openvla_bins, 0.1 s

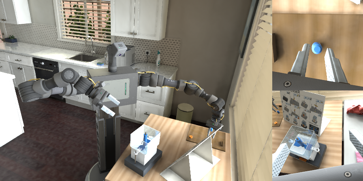R -115 94 1036, 79 60 16, -13 41 -90, 110. L 600 365 1541, -19 96 22, -81 -28 52, 29. Base. Camera 1016, 4 -91 -42

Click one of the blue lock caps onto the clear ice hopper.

128 128 128 128 128 128 255 128 135 131 128 128 128 67 128 128 128
